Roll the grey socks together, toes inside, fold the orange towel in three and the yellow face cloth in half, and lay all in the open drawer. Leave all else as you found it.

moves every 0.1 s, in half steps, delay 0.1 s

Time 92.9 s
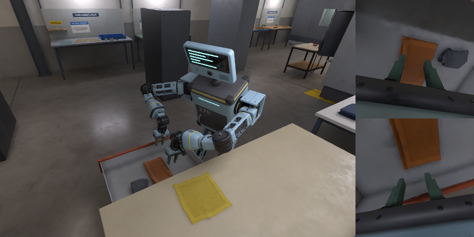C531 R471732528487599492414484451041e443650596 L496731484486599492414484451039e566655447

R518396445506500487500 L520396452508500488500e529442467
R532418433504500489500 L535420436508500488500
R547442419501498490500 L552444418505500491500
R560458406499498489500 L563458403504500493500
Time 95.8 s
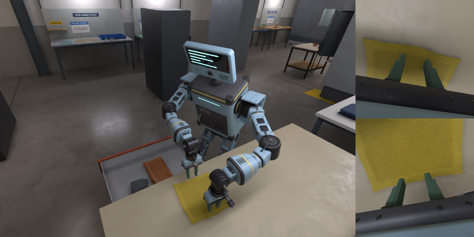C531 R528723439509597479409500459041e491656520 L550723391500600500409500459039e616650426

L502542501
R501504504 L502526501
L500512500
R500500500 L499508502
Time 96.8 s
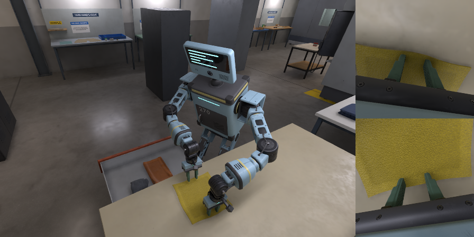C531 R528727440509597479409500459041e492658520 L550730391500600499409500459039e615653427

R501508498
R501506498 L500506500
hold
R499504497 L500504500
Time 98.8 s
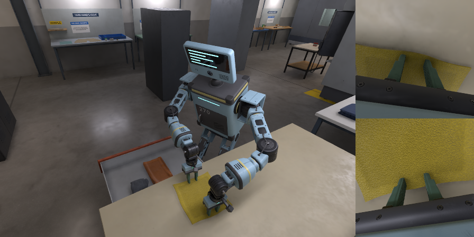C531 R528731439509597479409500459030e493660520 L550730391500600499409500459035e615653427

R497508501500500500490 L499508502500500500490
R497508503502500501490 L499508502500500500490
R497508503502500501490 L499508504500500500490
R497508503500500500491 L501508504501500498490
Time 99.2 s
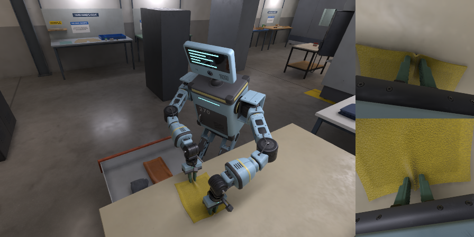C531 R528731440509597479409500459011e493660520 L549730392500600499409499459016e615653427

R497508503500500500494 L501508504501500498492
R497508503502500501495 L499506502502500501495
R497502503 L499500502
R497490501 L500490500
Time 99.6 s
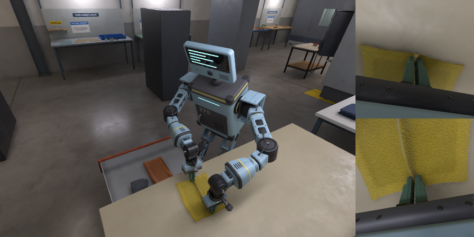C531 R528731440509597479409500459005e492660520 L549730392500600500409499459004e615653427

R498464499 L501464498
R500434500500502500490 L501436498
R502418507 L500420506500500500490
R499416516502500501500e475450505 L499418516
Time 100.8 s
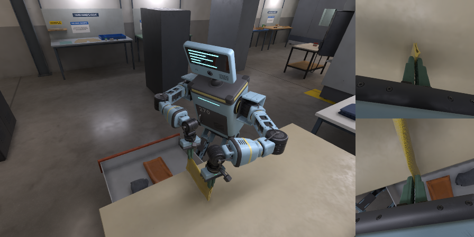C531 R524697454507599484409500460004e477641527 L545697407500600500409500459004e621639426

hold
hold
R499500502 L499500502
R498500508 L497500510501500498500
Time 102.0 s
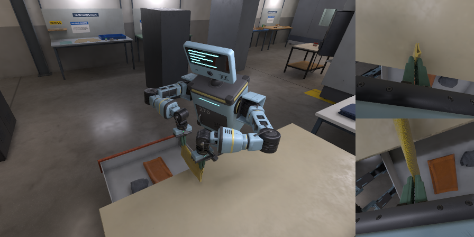C531 R513697490512599493411508456004e455640551 L537697444508600504411509456004e608637427

R463500621511494493500e454502598 L471498623504494493500
R463500621513494494500 L471498623504494493500
R466502619512496495500 L473502622505496491500
R473514617511496493500 L478512619506496489500
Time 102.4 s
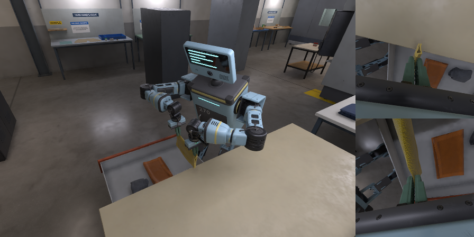C531 R506697516516599500413514453004e446641573 L530697470513599507413515453004e592637431

R482528614511494491500 L486526615506496489500
R495546608513494492500 L499546609507498490500
R505562601513496492500 L511562602508498488500e444538530
R512572594511498491500 L518572594508498488500e447544533
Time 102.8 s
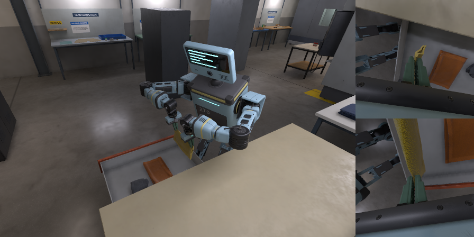C531 R504706539522597509415523452004e443647594 L530706494521597512415524453004e577643438

R514580587511498491500 L518578588507498490500
R516592566508498494500e507540542 L518592569504498493500
R518604542e509544518 L519606544
R518614523 L520616523
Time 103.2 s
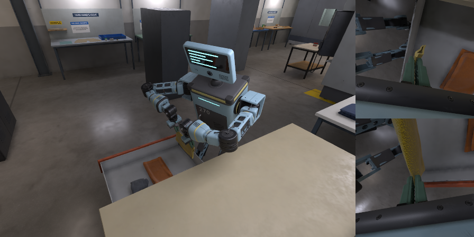C531 R507726554526596514417529452004e445657604 L534725509526595515417530452004e570656444

R515616511499500502500 L517618512499500504500
R504610501499500504500 L505610504
R490598493497500503500 L491598495499500504500e498548520
R472582483497500503500 L472584483499500504500
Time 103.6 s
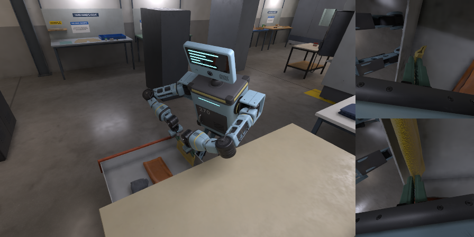C531 R508749555524596514417528452004e448668601 L535749510524596514417528452004e570669448

R455570475497500503500 L458570474499500504500
R448560471497500503500e502510482 L448560471496500505500
R449556469497500503500e500508479 L448556471496500505500
R451552469496500505500 L450552471496500505500
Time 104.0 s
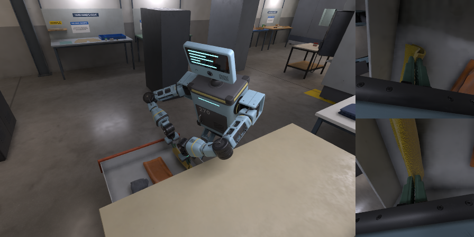C531 R500762550521597512416525451004e448671599 L526761505522597512416525452004e568674452

R454548473496500507500 L454550473495500509500
R463544478494500511500 L463546478494500511500
R472538483494502513500 L471540484494500513500
R482526490495500509500 L482528490495500509500
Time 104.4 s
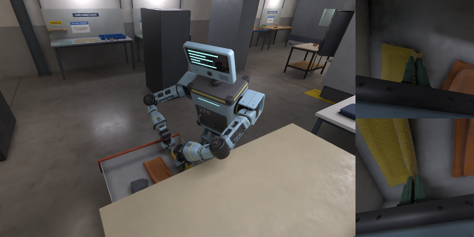C531 R490773545515599509415517451004e450675595 L517773500515598509414517451004e566681459

R491514495496500505500 L491514495496500505500
Le497494501
R498502499499500502500
hold
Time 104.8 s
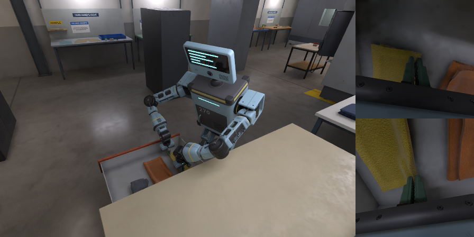C531 R489775544512599507414514450004e450676594 L515775499513599507414515451004e565681460

hold
L500500500499500502500
R500500500499500502516 L498500499499500502516
R498500499 L499502497499498504500
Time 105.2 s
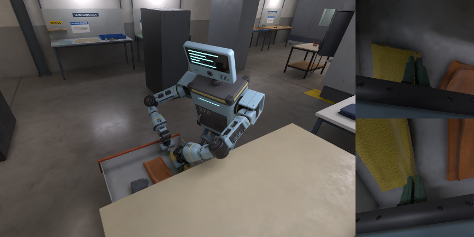C531 R489775544512599507414514450007e450676594 L515775499512599507414514451014e565681460

R496502499496500505500 L495504496498498508500
R490504497492500512500 L492508493494498513500
R485508493491500516500 L484508491491500514500
R478510489493500515500 L476510488491500514500
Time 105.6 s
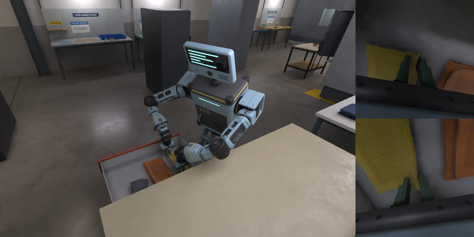C531 R487776543505600502414505450020e451677595 L514776497505600503414505450020e566681459

R475510486494500511500 L473510487494500511500
R476510484 L475512486496500505500
R479510487 L479510487
R486508491 L488510492
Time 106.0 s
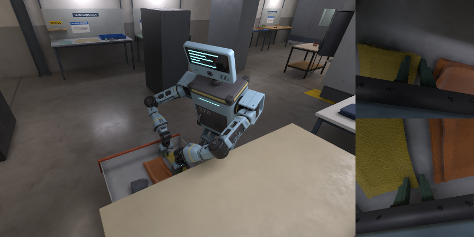C531 R482778540500600500414500450020e451678594 L508778495500600500414500450020e565682461

R491494495 L493498496
R497470497 L497474497e495478488
R498442499500500500513 L499444497500500500513e496460473
R501416503e481454519 L500414500e499446464
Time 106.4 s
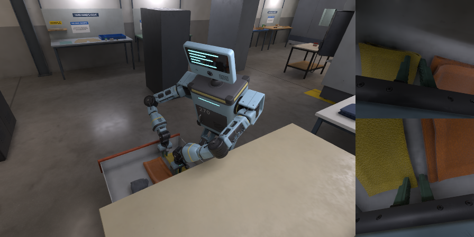C531 R481772539500600500413500450021e450674595 L507772494500600500414500450024e564678459

R503400503500500500523e481446521 L501398503500500500520e502440461
R503394503 L501392503e503436463
R503394503500500500511 L504392501500500500511e504436468
R503392503 L504392501e505436472
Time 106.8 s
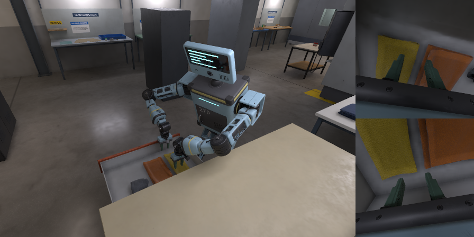C531 R481750540500600499413499450055e446663601 L508750494499600500414499450055e565664451

R503394503502500501505 L502394501501500498505e505438478
R503398503 L501398503e504442482
R504412501 L502412501e504450487
R502440501 L502440501500500500500e503466490
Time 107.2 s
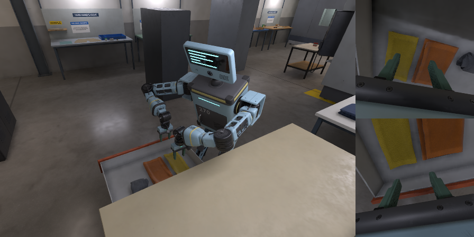C531 R482728540499600500413499450060e445653604 L508728495500600500414500450060e566652447

R500466500 L500466500
hold
hold
hold
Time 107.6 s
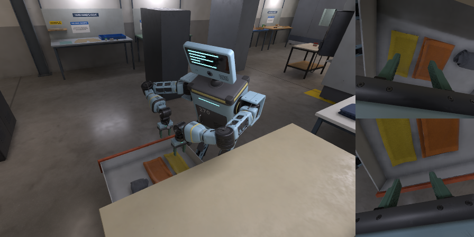C531 R482724540499600500413500450060e444651605 L508724494499600500414499450060e566649446

L500500500
R499502497498498499508
R495506488
R485514470496498501515
R469528440491494501500
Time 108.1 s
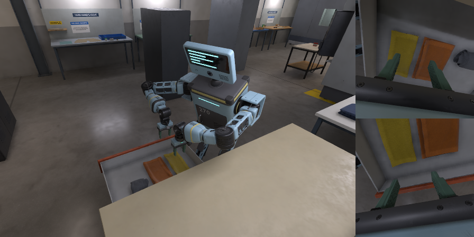C531 R481725538500600499414499449074e444652603 L509724495499600500414499450060e566649446

R454542414487492502508
R447550399484492503500
R445550392484490505508e504522436
R445552392484490505500e507522433
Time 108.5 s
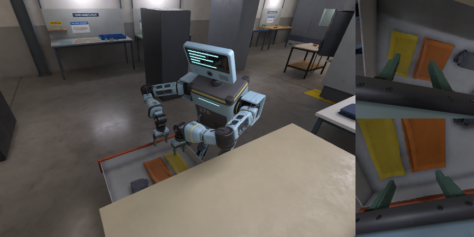C531 R471734520498599490417493445091e445657592 L508724494499600500414499450060e566649446

R443552391484490505509e511526432
R443554391482490505500e515532433
R443552389482490505508e520534431
R443554391482490503500e526538426
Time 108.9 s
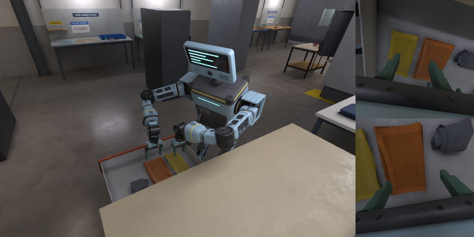C531 R459746497496597478422483440108e448663577 L508724494499600500414499450060e566649446

R444550394482490503500e533538424
R450546402484490505500
R461536420486492504500
R476524450491496503500
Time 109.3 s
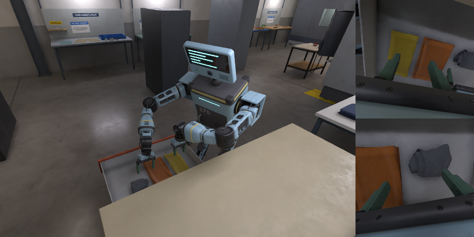C531 R448756475496594467427474437110e456672561 L508724494499600500414499450060e566649446

R487510475
R494504492
hold
hold
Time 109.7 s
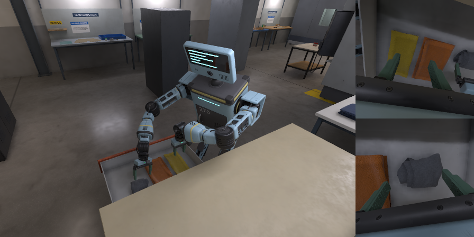C531 R446759471495593464428472437110e458673559 L508724495499600500414499450060e566649446

R498508499
R497520497
R493540496
R489552494
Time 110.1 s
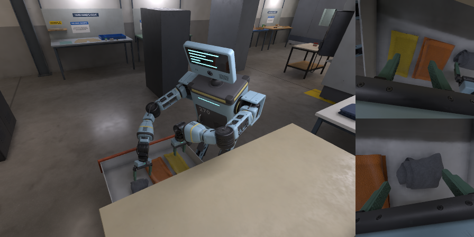C531 R445763470495593464428472437110e460676557 L508724495499600500414499450060e566649446

R491554495
R495546496499500502489
R497532497
R497520497500500500490
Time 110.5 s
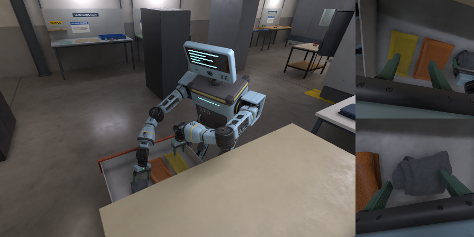C531 R444773469494593464428471437099e467682552 L508724494499600500414499450060e566649446

R493510496
R496504494500500500492
R494500494
R494498494500500500490
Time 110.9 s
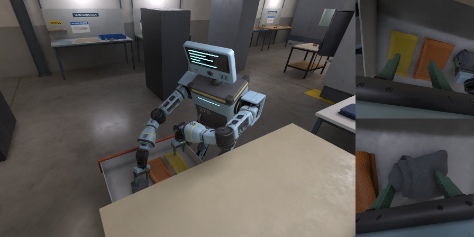C531 R442774468495593464428471437082e469683550 L508724494499600500414499450060e566649446

R494498494500500500490
R494498494500500500504
R494500494
R496500494498500499512
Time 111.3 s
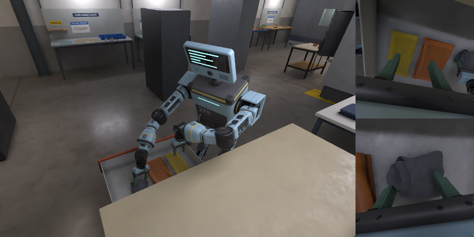C531 R441774467495593464428472437076e471683548 L508724494499600500414499450060e566649446

R497498497
R499494502500500500511
R503490505
R504486508500500500507
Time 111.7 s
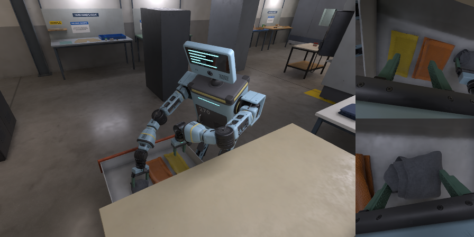C531 R441773467495593464428471437099e470683548 L508724494499600500414499450060e566649446

R506472508e462476526
R505456512500500500504
R502430520502500501500
R503410524
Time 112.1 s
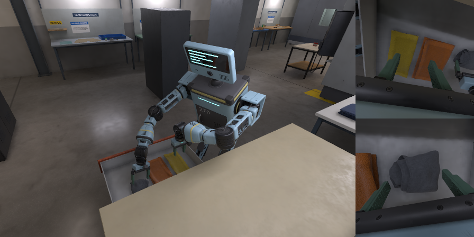C531 R442763470495593464428471437110e460676556 L508724494499600500414499450060e566649446

R504398527
R510400528500500500500
R514402528e461440548
R515408526
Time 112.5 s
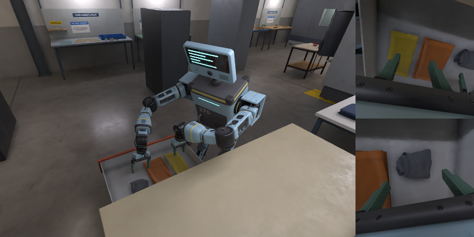C531 R444742475494593464428471437110e450663567 L508724495499600500414499450060e566649446

R510432520
R506458513
R504482506
hold
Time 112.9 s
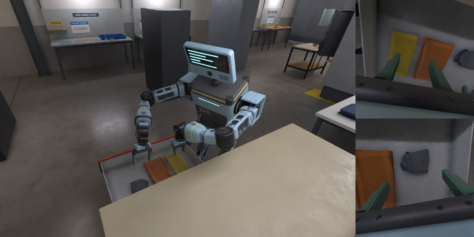C531 R445731478494593464428471437110e447658572 L508724495499600500414499450060e566649446

hold
hold
hold
hold
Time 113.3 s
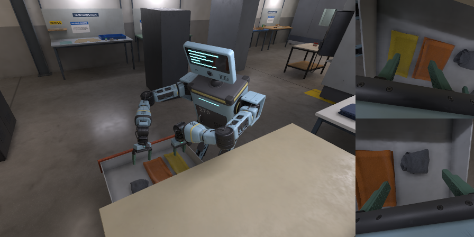C531 R445731478495593464428471437110e448658572 L508724494499600500414499450060e566649446

hold
hold
hold
hold
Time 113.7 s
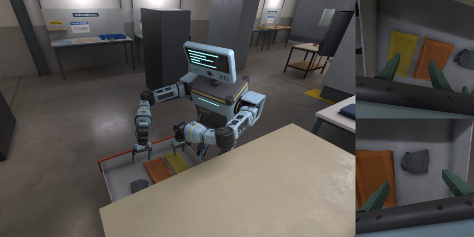C531 R445731478495593464428471437110e448658572 L508724494499600500414499450060e566649446

done
